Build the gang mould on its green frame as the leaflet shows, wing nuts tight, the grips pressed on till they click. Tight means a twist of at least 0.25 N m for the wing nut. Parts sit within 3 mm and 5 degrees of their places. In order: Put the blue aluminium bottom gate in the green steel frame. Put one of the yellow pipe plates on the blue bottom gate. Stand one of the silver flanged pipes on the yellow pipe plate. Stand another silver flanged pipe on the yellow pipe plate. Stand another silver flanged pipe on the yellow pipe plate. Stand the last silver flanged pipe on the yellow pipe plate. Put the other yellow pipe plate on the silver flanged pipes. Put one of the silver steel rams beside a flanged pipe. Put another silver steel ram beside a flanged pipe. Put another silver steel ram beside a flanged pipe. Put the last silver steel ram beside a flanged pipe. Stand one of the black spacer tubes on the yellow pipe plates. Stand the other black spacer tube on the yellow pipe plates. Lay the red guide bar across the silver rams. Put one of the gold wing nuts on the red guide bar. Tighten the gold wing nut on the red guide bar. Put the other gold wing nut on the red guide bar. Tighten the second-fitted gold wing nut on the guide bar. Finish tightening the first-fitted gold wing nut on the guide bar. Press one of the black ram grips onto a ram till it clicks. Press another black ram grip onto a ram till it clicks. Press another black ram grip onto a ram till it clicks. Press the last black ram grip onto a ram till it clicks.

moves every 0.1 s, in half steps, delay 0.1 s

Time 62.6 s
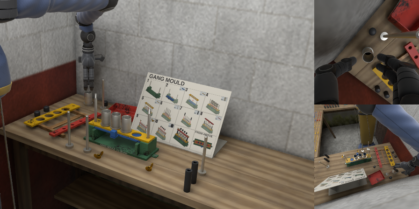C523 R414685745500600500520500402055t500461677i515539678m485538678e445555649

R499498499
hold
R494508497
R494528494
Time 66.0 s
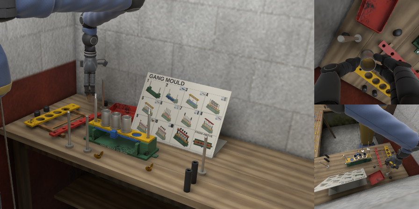C523 R422682716500600502505502400031t500474675i515527677m485527677e474550631

R559456395496518501500
R564456396496518501500
R566456399496518501500
R568458400497518500500e569470408
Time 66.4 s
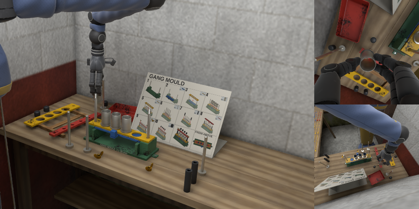C523 R435672694500600501492501400031t500474675i515527677m485527677e493544612

R572460402497518500500
R573462403497518500500
R573466403497518500500
R576466403497518500500e555482388
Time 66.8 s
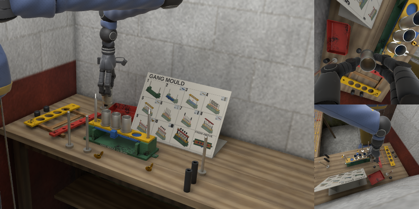C523 R450665674500600501480501402031t500474675i515527677m485527677e507538591

R576468401497518500500e550478385
R576472401497518500500e545482380
R573476401497518500500e538490382
R569482405497518500500e531496386
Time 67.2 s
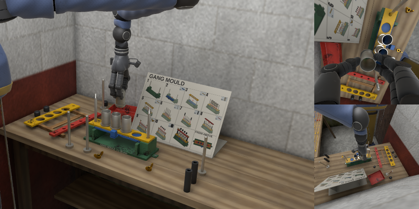C523 R467659653500600501467501406031t500474675i515527677m485527677e518534567

R565490409497518500500e525502389
R550500423500514500500e517506405
R539506440500510500500e509510429
R526510458499506499500e508508451
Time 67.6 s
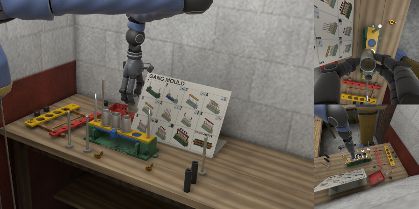C523 R480658635500600500456500410031t500474675i515527677m485527677e524534543

R516518473499506499500e503516472
R509530483e502520484
R502542490e501524496
R500548494
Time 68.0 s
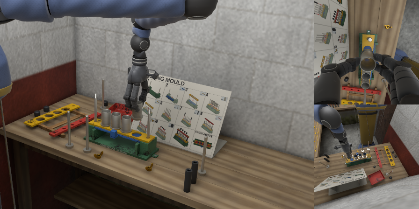C523 R485662628500600500452500412031t500474675i515527677m485527677e525537536

R497556497
R496550499500500500500
R497530500
R497512500
